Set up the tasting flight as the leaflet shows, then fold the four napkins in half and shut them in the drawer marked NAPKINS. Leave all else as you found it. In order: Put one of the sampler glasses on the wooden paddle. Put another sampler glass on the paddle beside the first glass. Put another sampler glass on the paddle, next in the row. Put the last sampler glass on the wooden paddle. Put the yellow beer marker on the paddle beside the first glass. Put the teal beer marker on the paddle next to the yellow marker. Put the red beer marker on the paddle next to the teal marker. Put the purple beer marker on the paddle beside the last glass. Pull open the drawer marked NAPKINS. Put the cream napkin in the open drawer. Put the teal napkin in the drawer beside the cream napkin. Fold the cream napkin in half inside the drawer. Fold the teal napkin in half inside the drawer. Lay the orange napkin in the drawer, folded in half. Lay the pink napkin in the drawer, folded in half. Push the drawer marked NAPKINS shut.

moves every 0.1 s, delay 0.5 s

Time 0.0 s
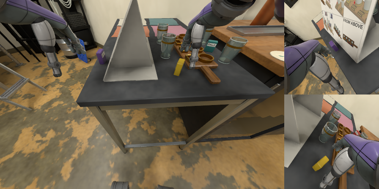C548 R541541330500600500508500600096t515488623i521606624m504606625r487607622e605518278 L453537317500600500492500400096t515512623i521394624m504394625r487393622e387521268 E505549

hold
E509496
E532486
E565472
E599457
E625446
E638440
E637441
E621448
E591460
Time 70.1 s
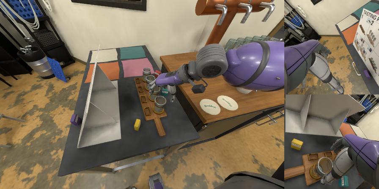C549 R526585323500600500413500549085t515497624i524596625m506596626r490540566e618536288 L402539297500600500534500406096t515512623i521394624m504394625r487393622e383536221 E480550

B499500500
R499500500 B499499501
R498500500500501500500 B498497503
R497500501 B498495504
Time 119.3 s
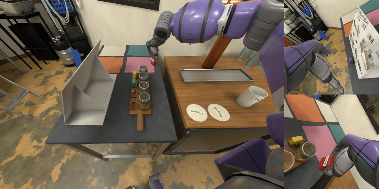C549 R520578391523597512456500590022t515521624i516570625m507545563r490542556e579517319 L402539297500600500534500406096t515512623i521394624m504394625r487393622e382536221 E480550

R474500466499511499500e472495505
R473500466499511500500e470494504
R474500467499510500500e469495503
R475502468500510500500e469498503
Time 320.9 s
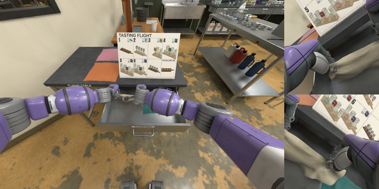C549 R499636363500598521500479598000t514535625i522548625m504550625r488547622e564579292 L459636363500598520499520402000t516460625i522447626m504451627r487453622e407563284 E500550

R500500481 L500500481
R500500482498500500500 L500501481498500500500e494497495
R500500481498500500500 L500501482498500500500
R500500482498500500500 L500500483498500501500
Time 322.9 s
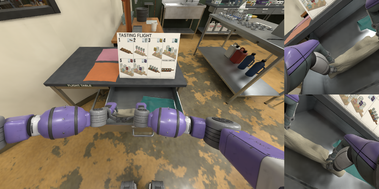C549 R499646332500600508500492600000t514535625i522548625m504550625r488547622e572587282 L459645332500600508500508400000t516460625i522447626m504451627r487453622e399565272 E500550

hold
L500500500
hold
hold
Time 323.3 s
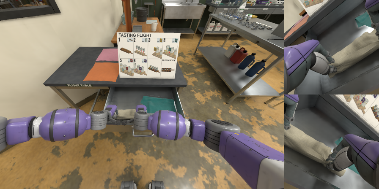C549 R499648329500600507500493600000t514535625i522548625m504550625r488547622e572589281 L459648330500600507500507400000t516460625i522447626m504451627r487453622e399566272 E500550

Rt502513496i499496498m500499499r500502500 Lt500489496i499507497m501503497r500498500
Rt501503498i500509502m500507500r499511501 Lt500500498i499497499m500493499r500489501
Rt501492499i500515501m500516501r499520500 Lt499512499i499486500m500486500r500484501
Rt501488499i500519501m501513500r500521500 Lt499517500i499485500m500483500r500483500
Rt500487500i499517500m500514500 Lt499516501i500486500m500487500r501490499
Rt500493500i499511499 Lt500508500m500491499r500491499
Rm500505500
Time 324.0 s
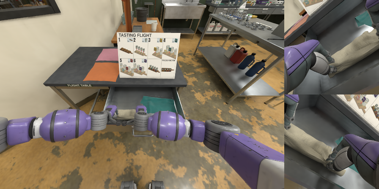C549 R499649329500600507500493600000t514535625i522549625m504552625r487550622e571589280 L459649329500600507500507400000t516460625i522446626m504449626r487450622e399567272 E500550

Lr500496500
hold
hold
hold
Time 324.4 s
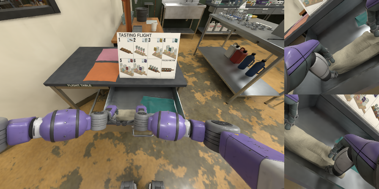C549 R499649329500600507500493600031t515524624i521569626m504569625r487570622e572589281 L459649329500600507500507400030t515476625i521430626m504432626r488433622e399567272 E500550

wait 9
R500498500499500500500 L500498500499500500500
R500496501e501495504 L500495500
R500493501499500500500 L500492501499500500500
R500491500 L500491500
R500489500499500500500 L500490500498500500500
R500489500498500500500 L500489500
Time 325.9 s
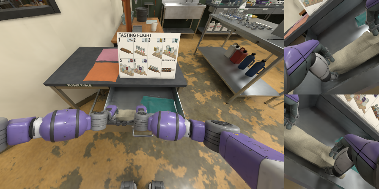C549 R499649329500600507500493600033t515523624i521571625m504570625r487571622e572589281 L459649329500600507500507400032t515477624i521429625m504430625r488429622e399567272 E500550

R500489501 L500489502
R501488504498500500500 L500488503498500500500
R500484509 L500484508
R500480514499500500500 L500480514
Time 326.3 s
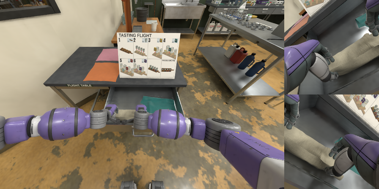C549 R499646329500600506500494600033t515523624i521571625m504570625r487571622e572587282 L459646329500600506500506400032t515477624i521429625m504430625r488429622e398565272 E500550

R500478518499500500500 L500478518499500500500
R500477519498500500500e498486514 L500477519498500500500
R500477519e497485514 L501477519e502485511
R500477518499500500500e497486512 L501477519499500500500
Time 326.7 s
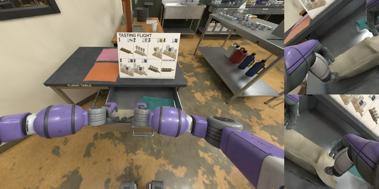C549 R499642330500600504500496600033t515523624i521571625m504570625r487571622e573586283 L459642330500600504500504400032t515477624i521429625m504430625r488429622e397563272 E500550

R500482515499500500500 L500481515499500500500
R500487511 L500487510
R500492506 L500493506
hold
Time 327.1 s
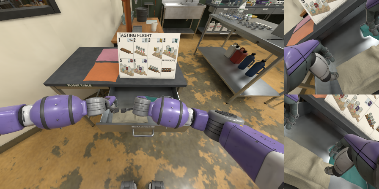C549 R499633336500600502500498600033t515523624i521571625m504570625r487571622e572582288 L459633336500600502500502400032t515477624i521429625m504430625r488429622e397558275 E500550

R500500500
hold
R500502499 L500501499
R500506497 L500506497
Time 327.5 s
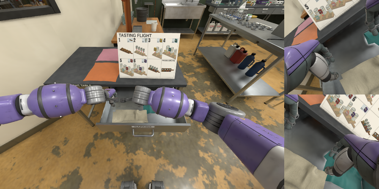C549 R499626343500600500500500600033t515523624i521571625m504570625r487571622e571577292 L459625343500600500500500400032t515477624i521429625m504430625r488429622e398554279 E500550

R501513494 L501513494
R501520491 L501520490
R501527487 L502526487
R501529486 L502529487
R501529486e501510491 L502530487
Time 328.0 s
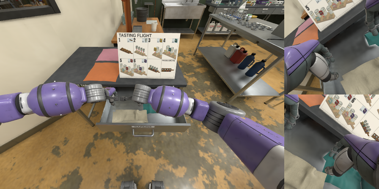C549 R499625343500600500500500600033t515523624i521571625m504570625r487571622e571578291 L459625343500600500500500400032t515477624i521429625m504430625r488429622e398554279 E500550

R501527488 L501527488
R501525489 L501525489e504510498
R500520493 L501520493
R500516497 L500516497
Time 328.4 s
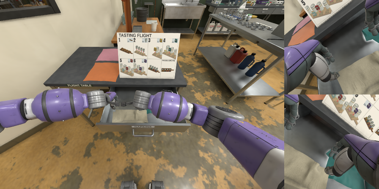C549 R500634339500600500500500600033t515523624i521571625m504570625r487571622e571582287 L460634339500600500500500400032t515477624i521429625m504430625r488429622e399559277 E500550

R500513499 L500514498
R500513499 L500513499
R500510500 L500510500
R500507500 L500507500
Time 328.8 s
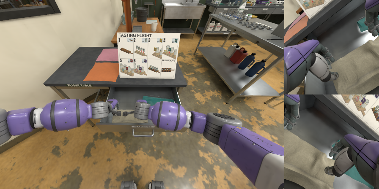C549 R500644334500600500500500600033t515523624i521571625m504570625r487571622e572585285 L461644335500600500500500400032t515477624i521429625m504430625r488429622e400563276 E500550

R500505500 L500505500
R500504500 L500504500
R500503500
R500502500 L500501500
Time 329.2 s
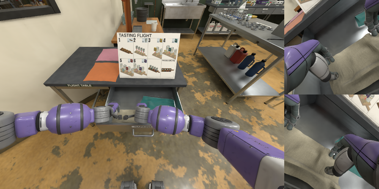C549 R500650333500600500500500600033t515523624i521571625m504570625r487571622e570587283 L461650334500600500500500400032t515477624i521429625m504430625r488429622e402566276 E500550

hold
hold
R499502500i501500500 L498501500
R497502500 L496501500
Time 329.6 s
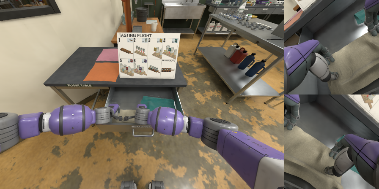C549 R500653334500600500500500600033t515523624i521571625m504570625r487571622e570588282 L461653334500600500500500400032t515477624i521429625m504430625r488429622e403568276 E500550

R495502500t500501500 L494501500i500501500
R494502500 L493501500
R493502499 L493501500
R493502499t501500500 L494501500m501500501
R493502500 L493501501
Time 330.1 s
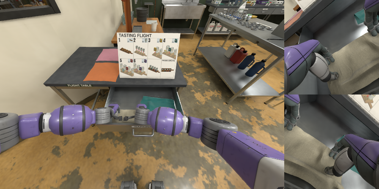C549 R499653334500600500500500600032t515523624i521570625m504570625r487571622e569588282 L460653334500600500500501400032t515477624i521429625m504430625r488429622e402568275 E500550

R493502500 L493501501i500499500
R494502500 L493501500
R496502500 L495501500
R498502500t501499500i499500500
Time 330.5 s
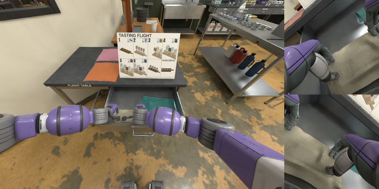C549 R497653334500600500500500600031t514524624i521570625m504570625r487571622e567589283 L457653334500600500500500400031t515477624i521430625m504430625r488429622e401567274 E500550

Re499498503 Lm499498500
Rm499501500
Rt501499501i500500501
hold
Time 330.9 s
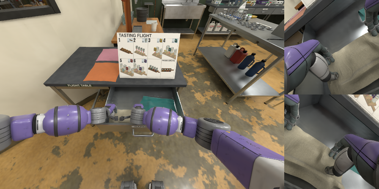C549 R495653334500600501500499600031t515524624i521570625m504570625r487571622e565589283 L455653334500600501500501400031t515477624i521430625m505431625r488429622e400566273 E500550

R500501499
R500500499i501501500m501500500 L500499500
R500499500t501499500 L500497500
R500496500 L500495501
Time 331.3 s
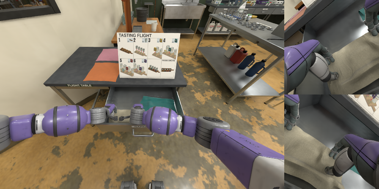C549 R494653334500600501500499600032t515523625i520570626m503571625r487571622e564588284 L455653334500600500500500400032t515477624i521430625m504429625r488429622e400566273 E500550

R500492500 L500493501m500501500
R500491500t499500499 L501491500e498493503
R502491501 L502490501
R506488504t499501500 L506487503
R511484506 L511484506
